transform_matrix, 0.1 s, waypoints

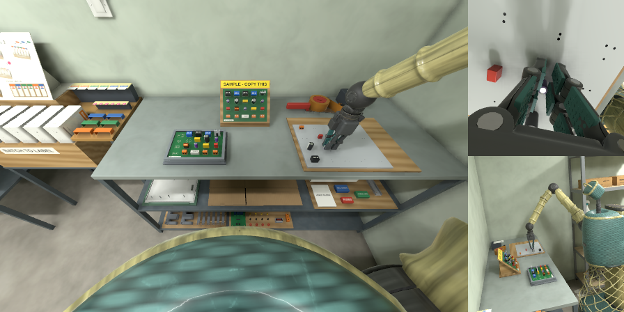R 599 -465 45, 0 -1 -100, -100 7 0, 12. Base. Camera 128 -6 554, 65 -5 -76, -7 -100 0
matrix: -0.075 -0.997 -0.003 0.599 -0.997 0.075 -0.008 -0.465 0.008 0.002 -1.000 0.045; gripper: 0.012
base: 0.000 0.000 0.000

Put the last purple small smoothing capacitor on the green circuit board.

matrix: -0.079 -0.997 -0.008 0.598 -0.997 0.079 -0.009 -0.464 0.010 0.008 -1.000 0.062; gripper: 0.000
